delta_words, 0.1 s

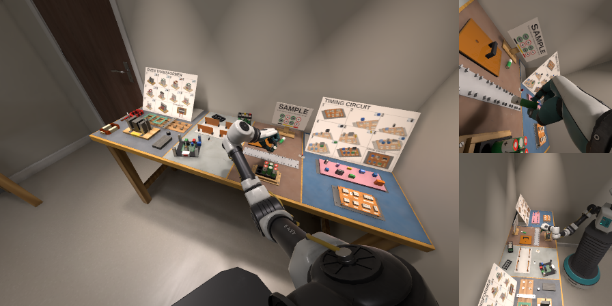R 222 452 544, 60 79 -11, 60 -36 71, 5, tips 16 32 124, 15 61 125, 7 45 64, -10 42 57, -22 42 52. Base. Head -30 38. Camera 566, 3 67 74, 100 -4 0

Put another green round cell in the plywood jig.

R left 16 up 6 near 9 tipnear 7 ccw 6 tipright 4 close 5t499507498i501493498m500500500r500500500l501499500 B500500500 E500500
